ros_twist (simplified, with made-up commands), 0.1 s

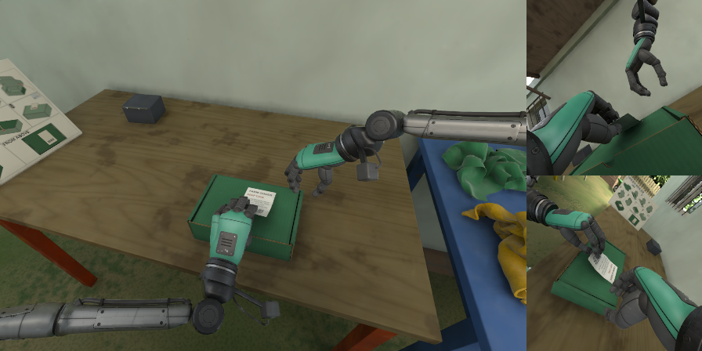R 492 -100 917, 1 4 -100, 34 94 4, 30, tips 15 25 124, 21 69 125, 4 70 126, -12 70 121, -27 72 109. L 448 26 893, 86 -21 -47, -46 11 -88, 0, tips 15 -41 124, 21 -52 125, 3 -53 124, -12 -51 121, -27 -50 109. Base. Head 0 40. Camera 123 -2 1334, 71 0 -71, 0 -100 0

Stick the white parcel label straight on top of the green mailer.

right_twist: {linear: {x: 0.047, y: 0.157, z: -0.034}, angular: {x: 0.00, y: 0.00, z: 0.00}}
right_gripper: {position: 0.030}
right_thumb: {thumb_x: 0.000, thumb_y: 0.000, thumb_z: 0.000}
right_index: {index_x: 0.000, index_y: 0.000, index_z: 0.000}
right_middle: {middle_x: 0.000, middle_y: 0.000, middle_z: 0.000}
right_ring: {ring_x: 0.000, ring_y: 0.000, ring_z: 0.000}
right_little: {little_x: 0.000, little_y: 0.000, little_z: 0.000}
left_twist: {linear: {x: 0.000, y: 0.000, z: 0.000}, angular: {x: 0.00, y: 0.00, z: 0.00}}
left_gripper: {position: 0.000}
left_thumb: {thumb_x: 0.000, thumb_y: 0.000, thumb_z: 0.000}
left_index: {index_x: 0.000, index_y: 0.000, index_z: 0.000}
left_middle: {middle_x: 0.000, middle_y: 0.000, middle_z: 0.000}
left_ring: {ring_x: 0.000, ring_y: 0.000, ring_z: 0.000}
left_little: {little_x: 0.000, little_y: 0.000, little_z: 0.000}
cmd_vel: {linear: {x: 0.000, y: 0.000}, angular: {z: 0.00}}
head: {pan: 0.00, tilt: 0.00}
